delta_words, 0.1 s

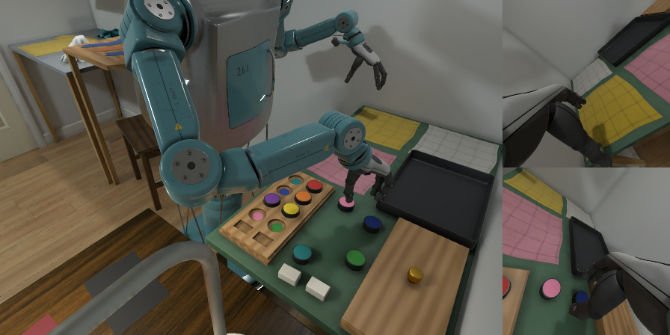R 260 473 516, 0 100 0, 97 0 25, 51, tips 15 14 125, 21 80 126, 4 80 125. L 408 408 1052, 0 100 0, -84 0 54, 96, tips 15 12 123, 21 -106 124, 4 -106 125. Base. Camera 552, 0 60 80, 100 1 0

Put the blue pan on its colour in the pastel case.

R right 21 down 9 near 21 ccw 5 open 1t500500500i500501500m500500500 L right 0
